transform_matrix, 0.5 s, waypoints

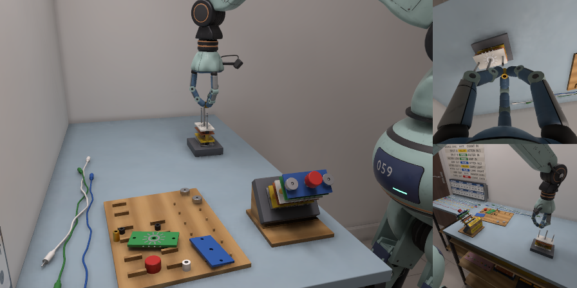R 427 -426 167, 2 0 -100, 72 70 2, 8, tips 0 -12 146, 10 6 146, -10 5 146. Base. Camera 708 654 405, -26 -91 -32, -96 28 0
matrix: -0.698 0.715 0.022 0.427 0.716 0.699 0.000 -0.426 -0.015 0.016 -1.000 0.167; gripper: 0.008; thumb: 0.000 -0.012 0.146; index: 0.010 0.006 0.146; middle: -0.010 0.005 0.146
base: 0.000 0.000 0.000

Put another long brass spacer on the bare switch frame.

matrix: -0.701 0.713 0.013 0.426 0.713 0.701 -0.011 -0.430 -0.017 0.002 -1.000 0.160; gripper: 0.000; thumb: 0.000 -0.008 0.144; index: 0.006 0.004 0.144; middle: -0.006 0.002 0.144
